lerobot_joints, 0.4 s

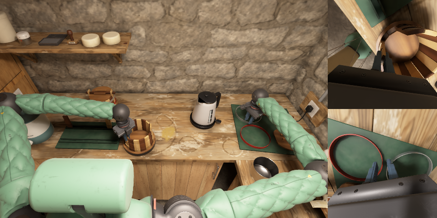R joints 120 82 -123 88 -86 86 -103, 681 -775 982, 0 0 -100, 95 31 0, 26. L joints 106 32 -100 128 99 -80 -44, 546 2 1028, 0 0 -100, 67 -74 0, 8. Torso joints 642. Base. Camera -91 -176 1873, 71 -4 -70, -5 -100 0
{"right_j1.pos": 120.0, "right_j2.pos": 82.1, "right_j3.pos": -123.4, "right_j4.pos": 88.1, "right_j5.pos": -86.4, "right_j6.pos": 86.0, "right_j7.pos": -103.4, "right_grip.pos": 24, "left_j1.pos": 106.1, "left_j2.pos": 32.4, "left_j3.pos": -100.5, "left_j4.pos": 127.9, "left_j5.pos": 99.1, "left_j6.pos": -80.3, "left_j7.pos": -44.3, "left_grip.pos": 8, "t1.pos": 642.1, "forward.pos": 0.0, "left.pos": 0.0, "turn_left.pos": 0.0}

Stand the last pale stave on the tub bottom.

{"right_j1.pos": 120.0, "right_j2.pos": 82.1, "right_j3.pos": -123.4, "right_j4.pos": 88.1, "right_j5.pos": -86.4, "right_j6.pos": 86.0, "right_j7.pos": -103.5, "right_grip.pos": 24, "left_j1.pos": 105.5, "left_j2.pos": 32.3, "left_j3.pos": -100.9, "left_j4.pos": 128.1, "left_j5.pos": 98.1, "left_j6.pos": -79.9, "left_j7.pos": -44.1, "left_grip.pos": 0, "t1.pos": 642.1, "forward.pos": 0.0, "left.pos": 0.0, "turn_left.pos": 0.0}
